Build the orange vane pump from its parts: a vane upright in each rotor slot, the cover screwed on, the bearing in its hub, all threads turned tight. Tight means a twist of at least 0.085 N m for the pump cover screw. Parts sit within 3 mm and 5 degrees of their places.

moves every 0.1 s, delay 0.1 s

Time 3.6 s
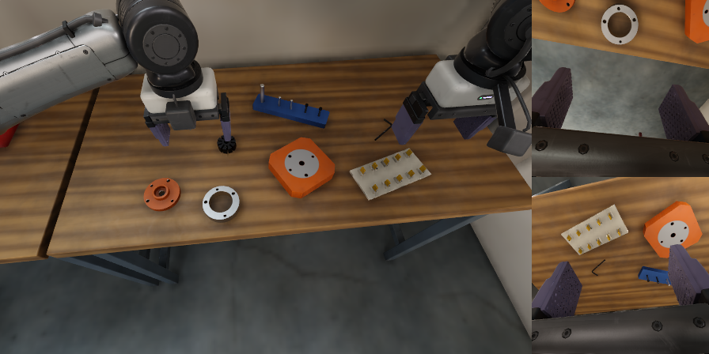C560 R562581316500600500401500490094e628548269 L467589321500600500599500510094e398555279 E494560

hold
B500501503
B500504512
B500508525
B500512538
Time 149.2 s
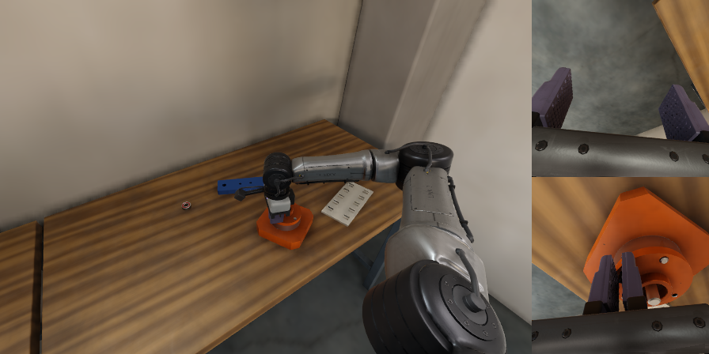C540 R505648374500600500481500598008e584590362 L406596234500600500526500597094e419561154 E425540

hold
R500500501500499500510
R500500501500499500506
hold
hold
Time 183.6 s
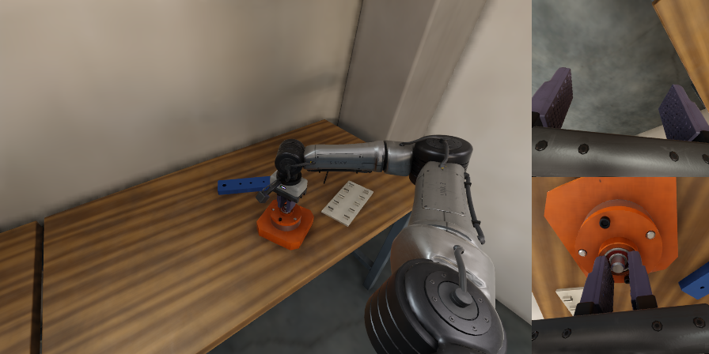C540 R513644385500600500420500560019e590584359 L406596234500600500526500597094e419561154 E425540

R500502499
R500505499
R500506500
R500506500
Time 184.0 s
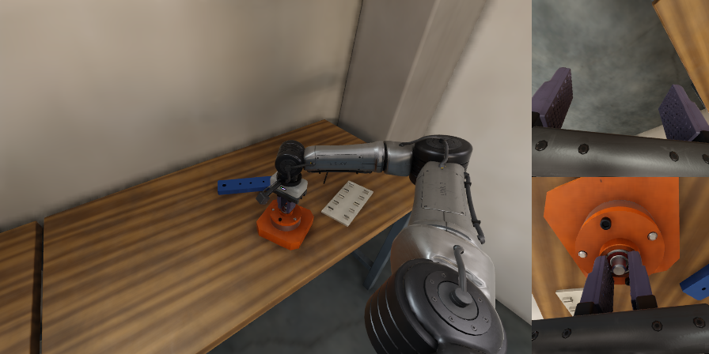C540 R513646384500600500420500560019e590584360 L406596234500600500526500597094e419561154 E425540

R500504500
hold
hold
R500494500
R500486499500498500500e503503498
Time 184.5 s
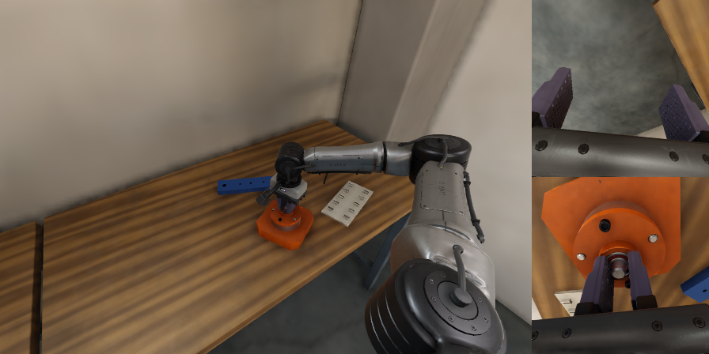C540 R513646384500600500420500560019e590584360 L406596234500600500526500597094e419561154 E425540

R499483496500491500500e503504498
R498486493500483500495
R497492490500476500500
R496496488500473500500
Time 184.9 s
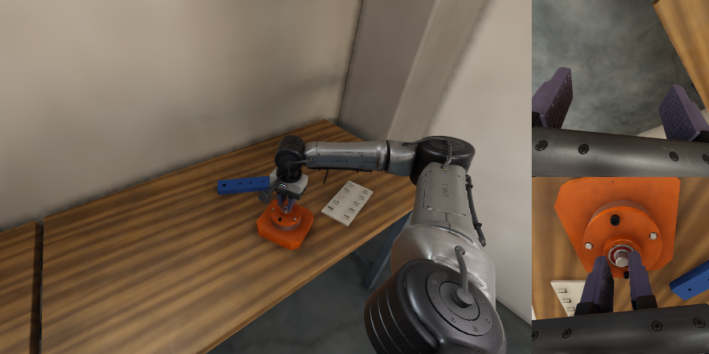C540 R513640382500600500409500541019e591584359 L406595234500600500526500597094e419561154 E425540

R496499488500473500500
R495500488500473500500e498501501
R496501489500473500500
R496502488500473500500
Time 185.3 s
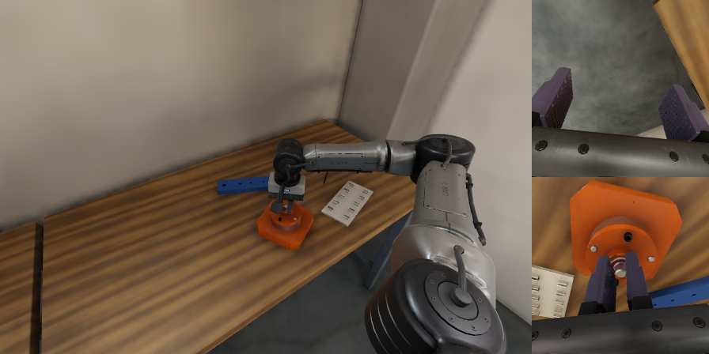C540 R511640377500600500400500503014e590584359 L406595234500600500526500597094e419561154 E425540

R497504488500474500500
R496507489500475500500
R497512492500480500500e496500502
R498515494500486500500e496501502
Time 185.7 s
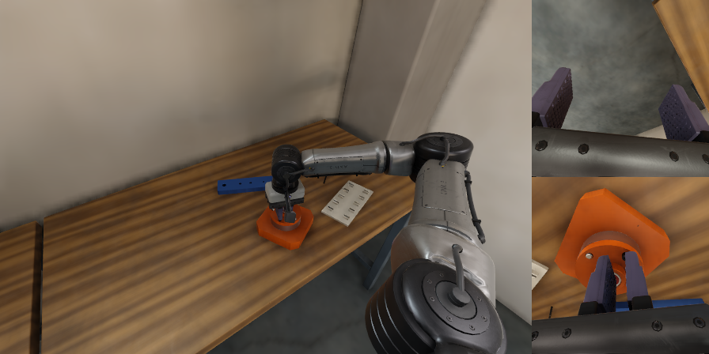C540 R509643373500600500405500469014e589583360 L406596234500600500526500597094e419561154 E425540

R499515497500493500500e498503501
R500512499e499501501
R500508500
R500506500
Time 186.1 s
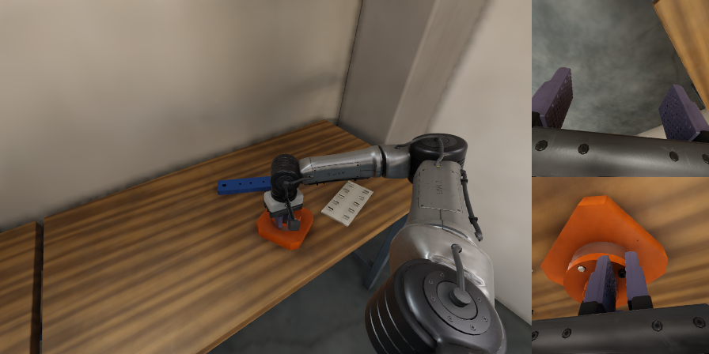C540 R509648372500600500407500463014e588583361 L406596234500600500526500597094e419561154 E425540

R500503500
R500502500500500500486
hold
hold
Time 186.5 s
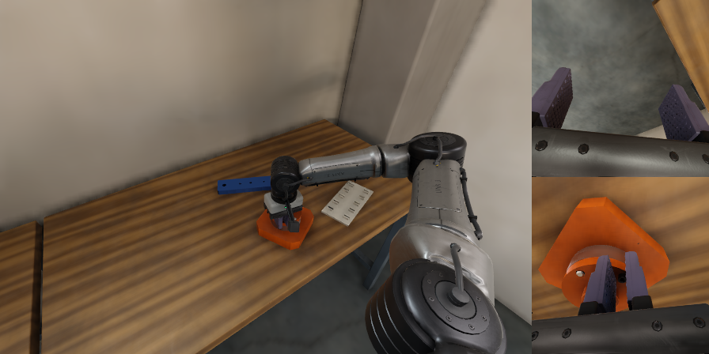C540 R509649372500600500407500463009e588583361 L406595234500600500526500597094e419561154 E425540

hold
hold
hold
R498500500500521500500
R495500499500541500500e497501502
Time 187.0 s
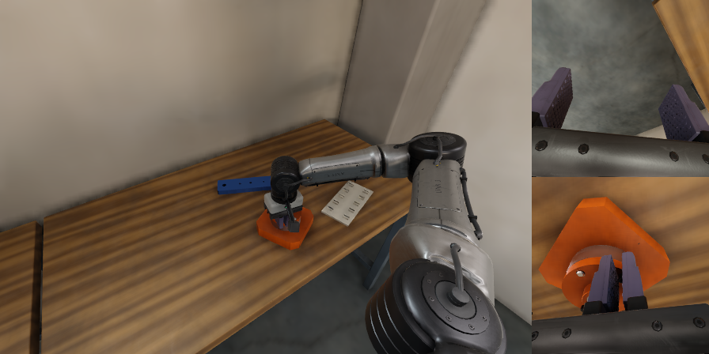C540 R509649372500600500404500472009e588583361 L406595234500600500526500597094e419561154 E425540

R494500500500551500500e494502503
R494500501500551500500e494502503
R494500502500552500500e494503503
R494500503500552501500e496502502
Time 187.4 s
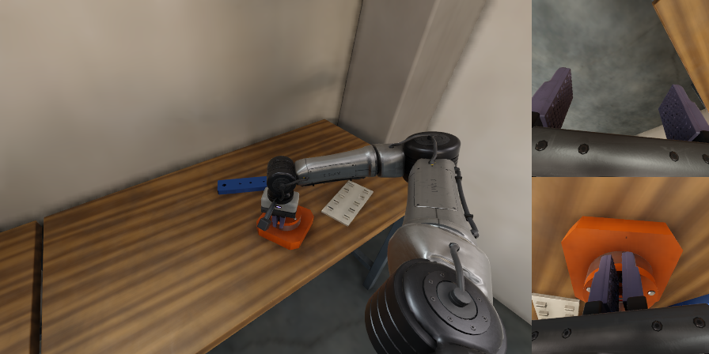C540 R506649372501600500410501543008e585584362 L406595234500600500526500597094e419561154 E425540

R495500504500552501500e498503501
R496500505500552501500e498501501
R497500505500552500500e498502501
R498500505500549500500
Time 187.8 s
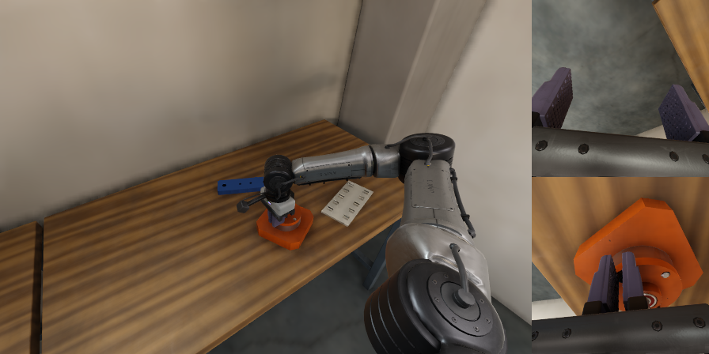C540 R505649374500600500462500592009e584585363 L406596234500600500526500597094e419561154 E425540

R498500503501532500500
R499500502501513500500
hold
hold
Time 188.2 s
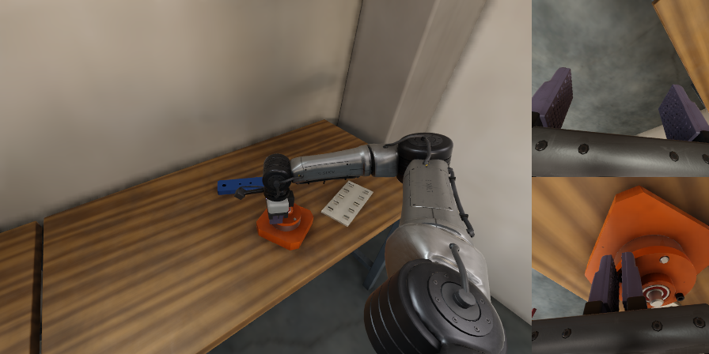C540 R505649375500600500489500599008e583585363 L406596234500600500526500597094e419561154 E425540

R500501500500500500510
R500501500500500500506
hold
hold
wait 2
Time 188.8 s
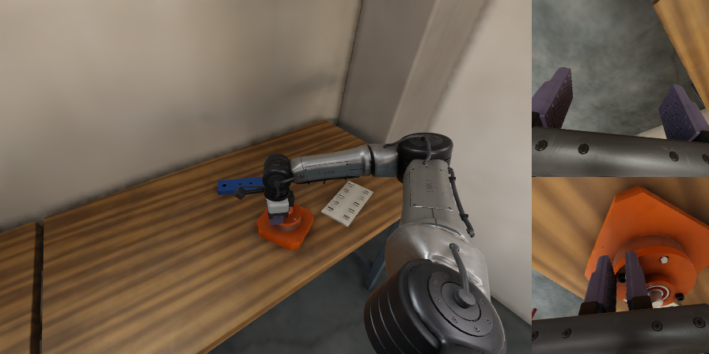C540 R505649375500600500489500599014e583585363 L406596234500600500526500597094e419562154 E425540

hold
hold
R500490500
R500482501500498500500
R503481506500487500500
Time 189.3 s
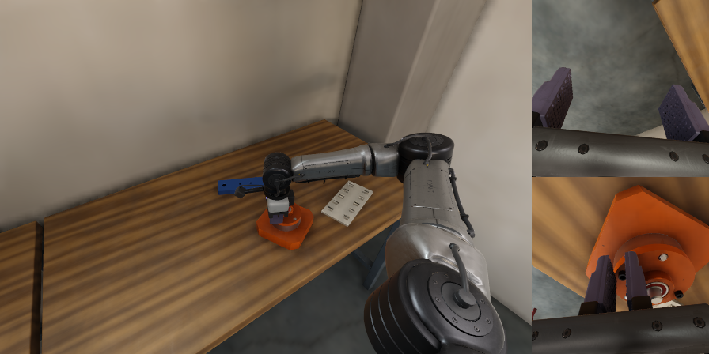C540 R505646375500600500488500599014e584585363 L406596234500600500526500597094e419561154 E425540

R506485511500474500500e508503496
R509491514500464500500
R509494515500460500500
R509497516500459500500
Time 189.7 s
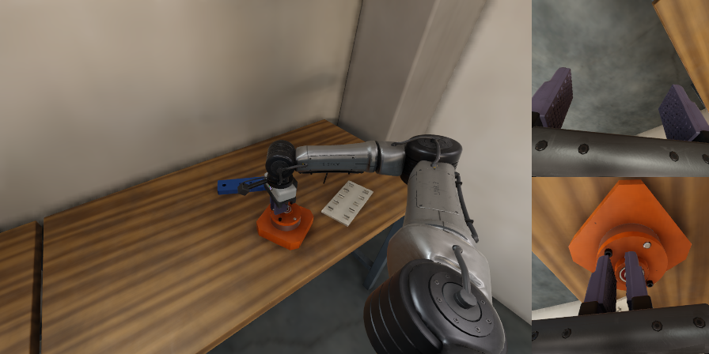C540 R508641380500600500446500584014e587585361 L406596234500600500526500597094e419561154 E425540

R509498517500459500500e503501498
R509499517500459500500e503502498
R509499516500459500500e503502498
R509499516500458500500e501500499
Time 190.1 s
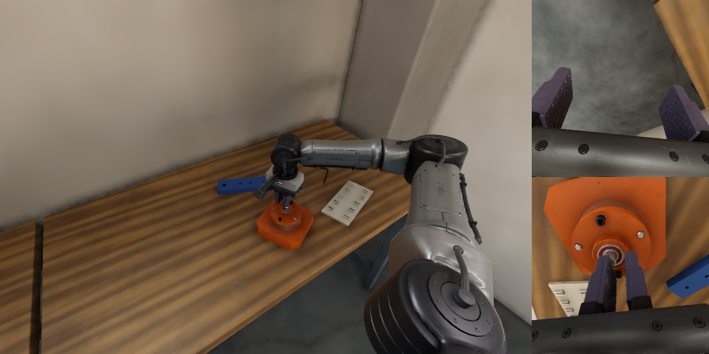C540 R511640387499600500408500540014e588585360 L406595234500600500526500597094e419561154 E425540

R509501517500459499500e502500499
R509502517500459500500
R509505516500460500500
R508511512500468500500
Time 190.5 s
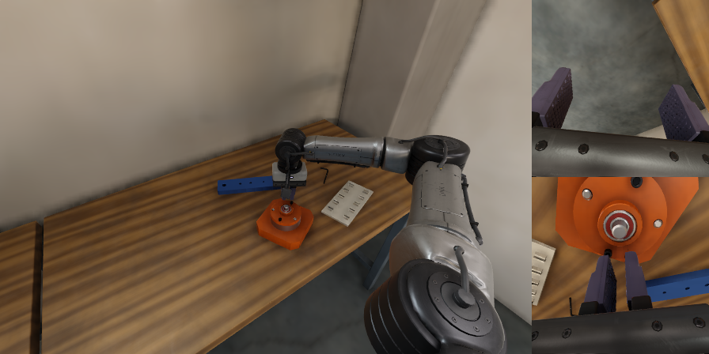C540 R515641394500600500401500483014e589584360 L406596234500600500526500597094e419561154 E425540

R505516508500478500500
R502516504500489500500
R501512501e498502501
R500509500e500503500
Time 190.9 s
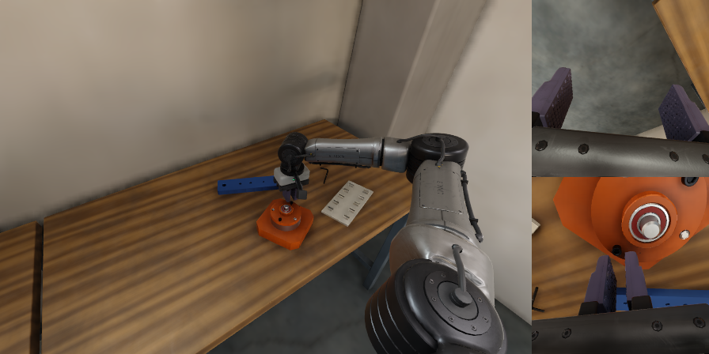C540 R516647396500600499407500463014e588584360 L406596234500600500526500597094e419561154 E425540

R500506500
R500504500
R500501500500500500486
hold
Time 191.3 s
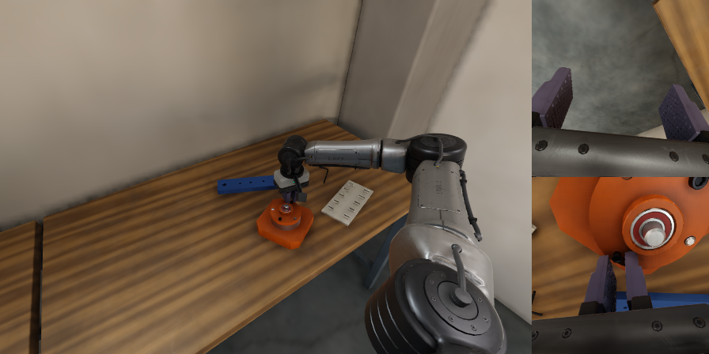C540 R516648396500600500407500464014e588584361 L406595234500600500526500597094e419561154 E425540

R500500500
hold
hold
hold
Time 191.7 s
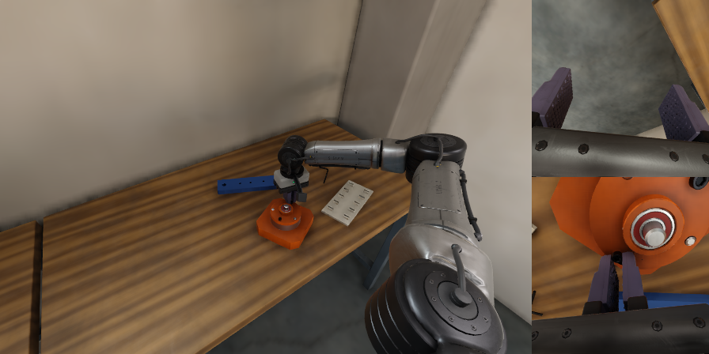C540 R516648396500600499407500464008e588584361 L406595234500600500526500597094e419561154 E425540

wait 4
R499501499
hold
hold
R502501500500520500500
R504501500501541500500e505501497
R506501499501551500500e506504496
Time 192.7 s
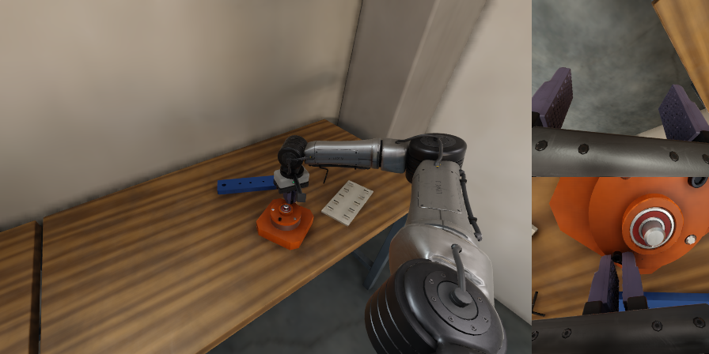C540 R517648396500600500402500480008e588584360 L406595234500600500526500597094e419561154 E425540

R505501498500552500500e506504496
R505502497500552500500e505502497
R504502497500553500500e504504497
R504501496500553500500e506504496
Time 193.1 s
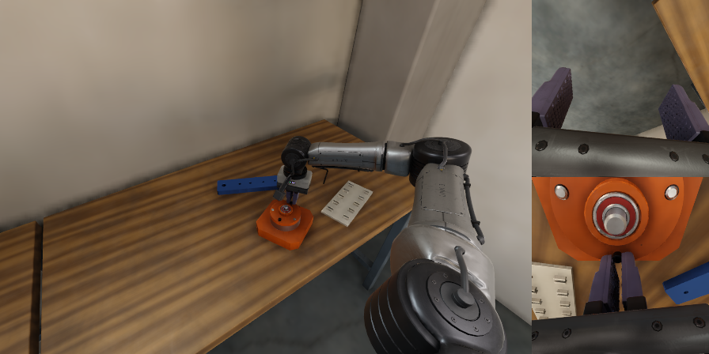C540 R520648395500600500414500550008e591586359 L406595234500600500526500597094e419561154 E425540

R503501495500553500500e504503497
R502501495500553500500e505501497
R502501495500550500500e504503497
R501501497500532500500
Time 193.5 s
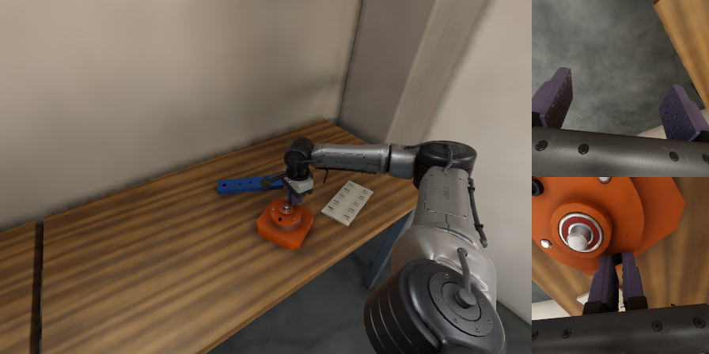C540 R521648393500600500470500595008e593587357 L406595234500600500526500597094e419561154 E425540

R500501499500513500500
hold
hold
R500501500500499500510
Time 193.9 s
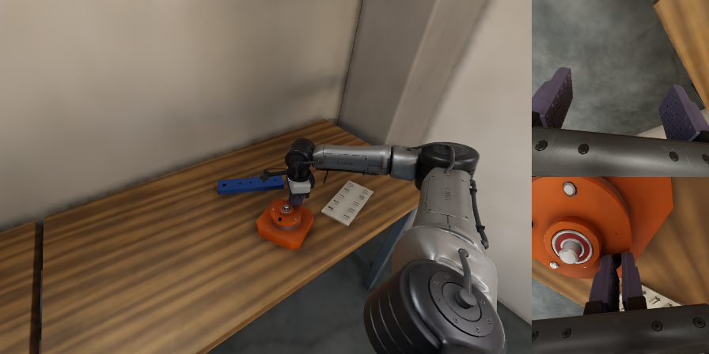C540 R521648393499600500489500599007e593587357 L406595234500600500526500597094e419561154 E425540

R500501500500499500507
hold
hold
hold
hold
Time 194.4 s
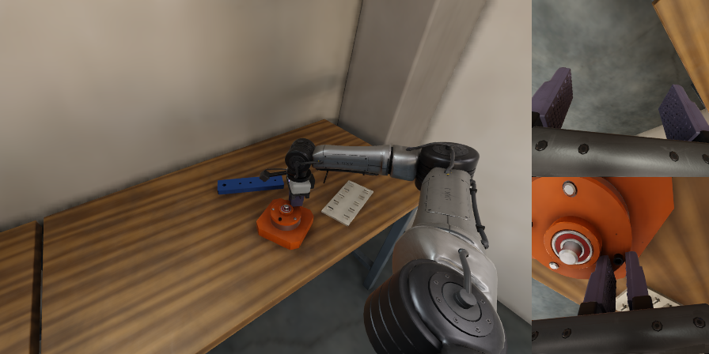C540 R521649393500600500489500599014e593587357 L406595234500600500526500597094e419561154 E425540

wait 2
R500494500
R500487499500500500540
R499479493500500500540
R497473485500500499540
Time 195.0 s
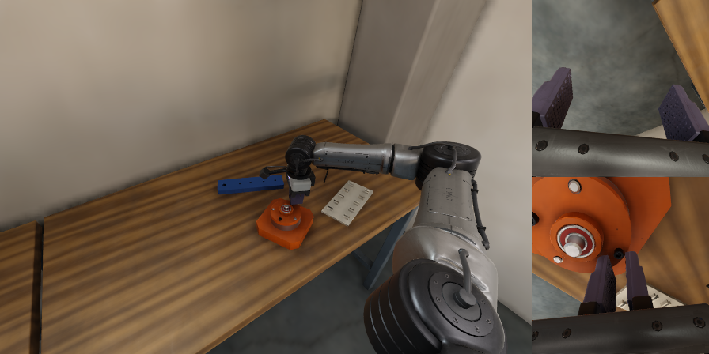C540 R521644392499600500489500599016e594586356 L406595234500600500526500597094e419561154 E425540

R494468475500500499540e506501496
R492466468500500500540e506501496
R492467465500500500540e504502497
R493469467500500500540
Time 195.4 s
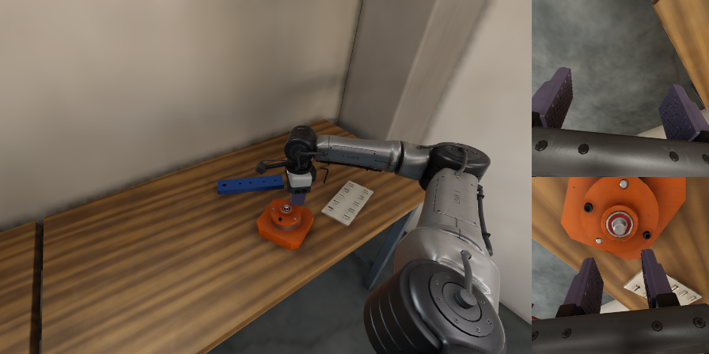C540 R518630380500600500489500599052e596587355 L406595234500600500526500597094e419561154 E425540

R494475474500501500540
R495483482499500500533
R498492490499500500500
hold
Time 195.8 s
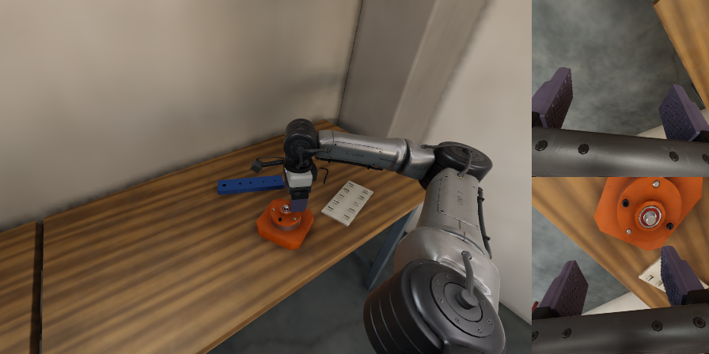C540 R516623372500600500489500599088e596586355 L406596234500600500526500597094e419561154 E425540

hold
hold
hold
hold
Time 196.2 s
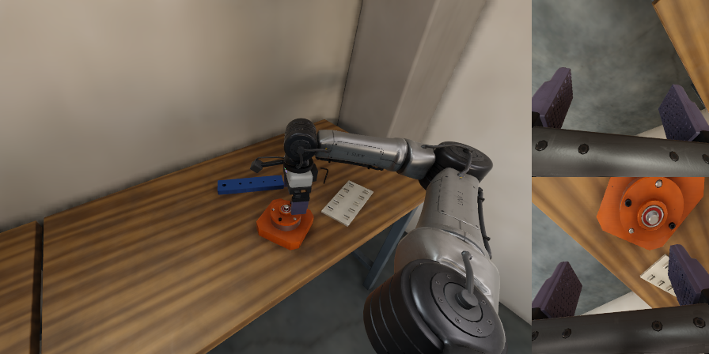C540 R516623371500600500489500599094e596586355 L406596234500600500526500597094e419561154 E425540

hold
hold
hold
hold
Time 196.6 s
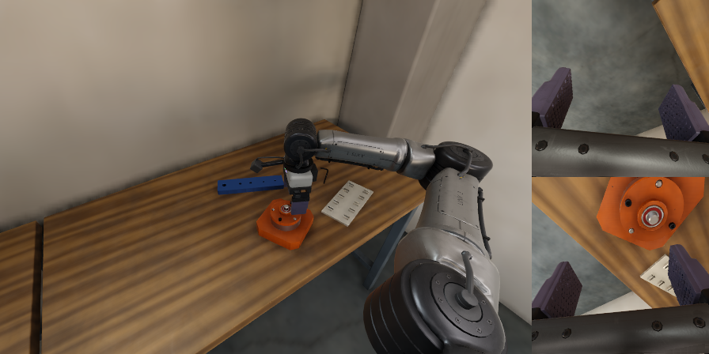C540 R516623371500600500489500599094e596586355 L406596234500600500526500597094e419561154 E425540

done
